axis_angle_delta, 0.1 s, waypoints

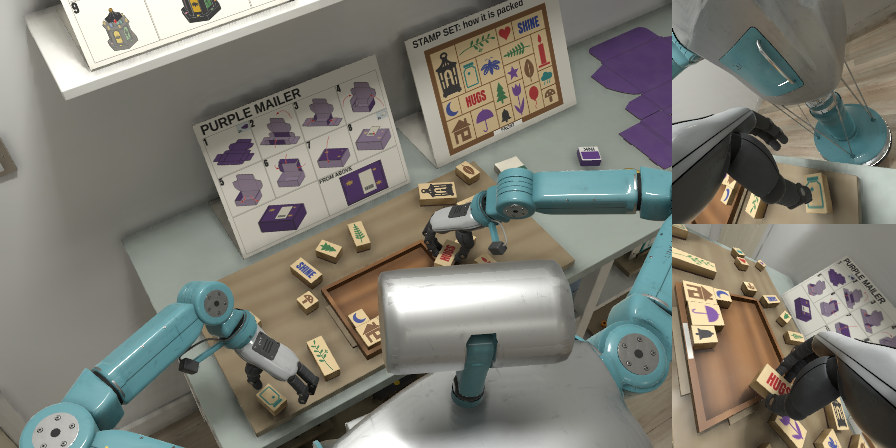R 495 -214 97, 0 -1 -100, 76 65 -1, 27, tips 15 26 124, 22 68 125, 4 68 125. L 355 180 101, 0 0 -100, 64 76 0, 66, tips 16 -6 125, 21 -87 125, 4 -87 126. Base. Camera -226 267 1182, 61 -22 -76, -39 -92 -5

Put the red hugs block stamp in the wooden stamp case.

right position: -0.5 6.3 -0.1; rotation: 0.04 -0.01 -1.00 13.0; gripper: 1.2; thumb: 0.1 1.0 -0.3; index: 0.0 -0.5 -0.1; middle: -0.1 -0.4 -0.1
left position: 0.1 0.0 0.0; rotation: 0.56 -0.34 0.75 0.6; gripper: 6.6; thumb: 0.0 -0.1 0.0; index: 0.0 0.1 0.0; middle: 0.0 0.1 0.0
base: 0.0 0.0 0.0
